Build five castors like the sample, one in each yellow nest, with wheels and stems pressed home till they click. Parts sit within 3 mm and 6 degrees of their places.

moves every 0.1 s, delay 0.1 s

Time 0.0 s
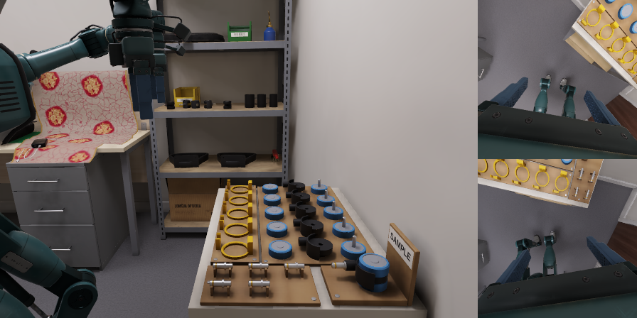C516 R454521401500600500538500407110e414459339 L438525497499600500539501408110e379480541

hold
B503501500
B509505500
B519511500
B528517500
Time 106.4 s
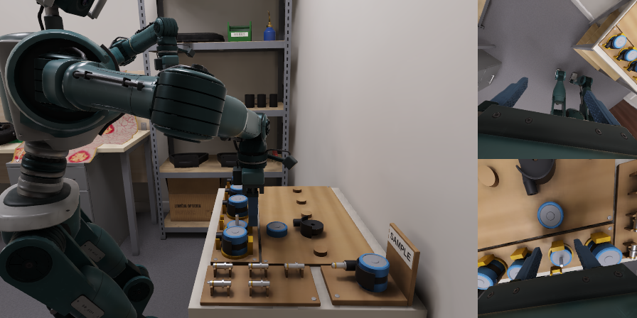C516 R512586426500600499498499400063e484511360 L441525533499600500539500408110e387486582

R556500500
R551500500
R544500500501501499500
R533500500
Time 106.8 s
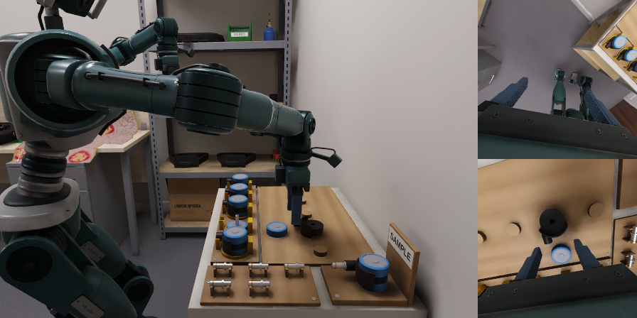C516 R532585426499600499498499400063e488512367 L441525533499600500539500408110e387486582

R521500500
R511501500
R504501500
hold
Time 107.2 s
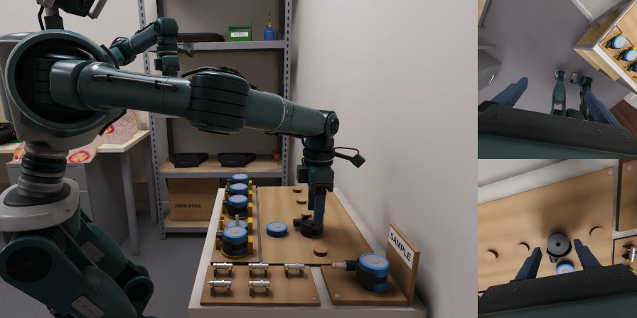C516 R543585426500600500497500400063e491513372 L441525533499600500539500408110e387486582

hold
hold
hold
R500507499
R501515499
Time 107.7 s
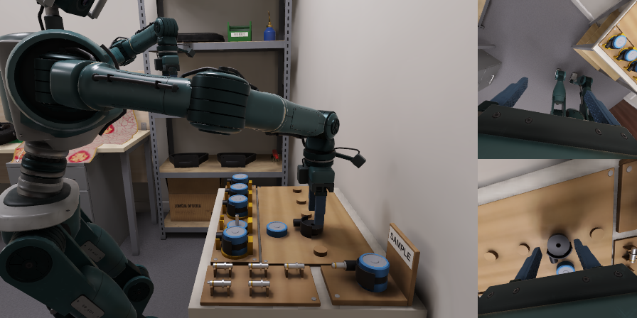C516 R543586426500600500497500400063e491513372 L441525533499600500539500408110e387486582

R500516499499499500500
R500513500499499500478
R500508500
hold
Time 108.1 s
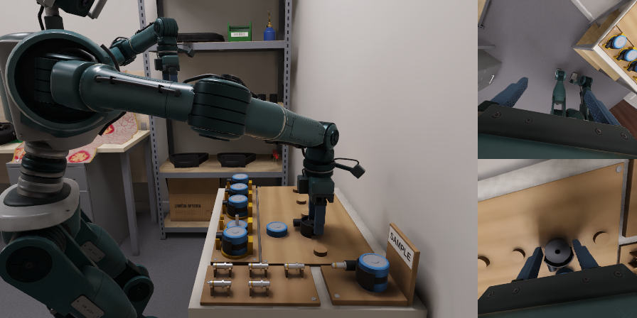C516 R543592425500600499498499400054e491516374 L441525533499600500539500408110e387486582

hold
R500500500
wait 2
R500494500500500500490
R499486500
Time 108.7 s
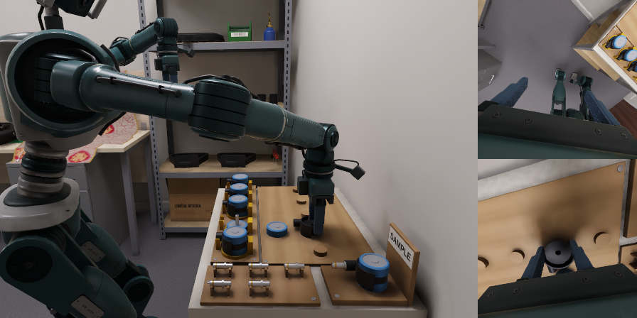C516 R543592425500600499498499400048e491516374 L441525533499600500539500408110e387486582

R495474500
R488467501
R472474501e492485479
R456487500e489490475
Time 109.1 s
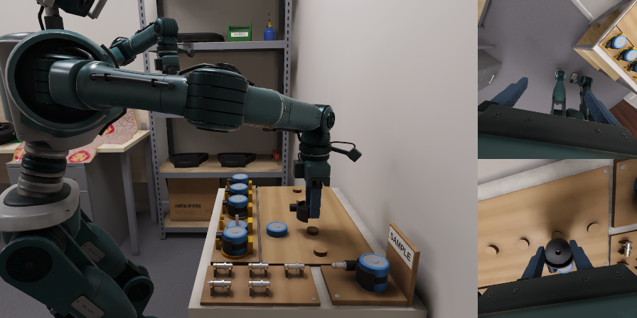C516 R539581426501600499498499400048e490512370 L441525533499600500539500408110e387486582

R449496499e487495474
R448499500e488498478
R449501500e489498481
R451501500
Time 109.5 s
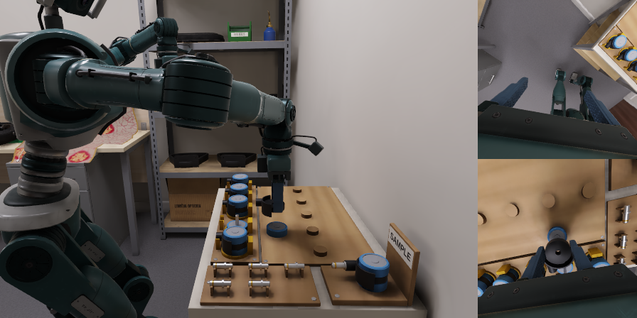C516 R517579426501600499498499400048e485509360 L441525533499600500539500408110e387486582

R458500500
R467500500
R477500500
R486501500
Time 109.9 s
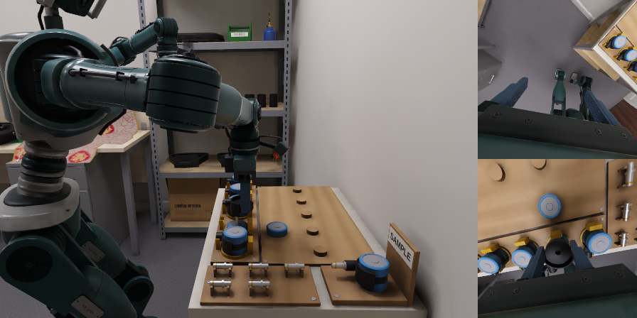C516 R501579426501600499498499400048e481509355 L441525533499600500539500408110e387486582

R494501500
hold
hold
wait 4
R500506500500499500500
